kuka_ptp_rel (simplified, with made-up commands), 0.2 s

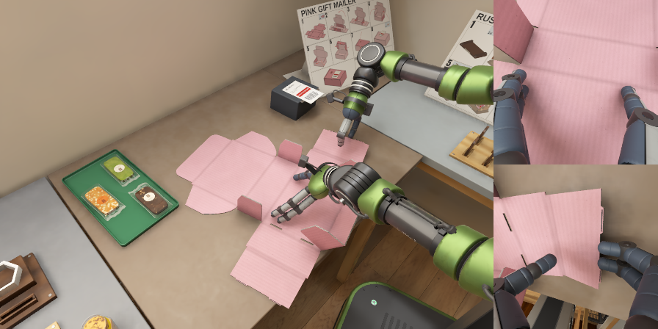R joints 18 2 79 49 -99 71, 443 -226 37, 0 20 -98, 1 -98 -20, 50, tips 0 -33 130, 12 35 131, -12 35 131. L joints -30 -8 81 26 -23 93, 490 26 20, 64 13 -75, 14 -99 -5, 126, tips 0 74 145, 12 -74 147, -12 -74 147. Torso joints 783. Base. Camera 302 547 692, 36 -59 -72, -85 -53 1

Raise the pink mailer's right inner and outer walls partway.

R: PTP_REL {A1 -1.52, A2 -0.84, A3 2.94, A4 0.59, A5 -0.21, A6 2.62}
R: GRIP(35.2)
R: SET_index({index_x 0.0, index_y -1.0, index_z -1.0})
R: SET_middle({middle_x 0.0, middle_y -1.0, middle_z -1.0})
L: PTP_REL {A1 0.03, A2 0.02, A3 -0.02, A4 0.06, A5 -0.01, A6 -0.06}
L: GRIP(116.2)
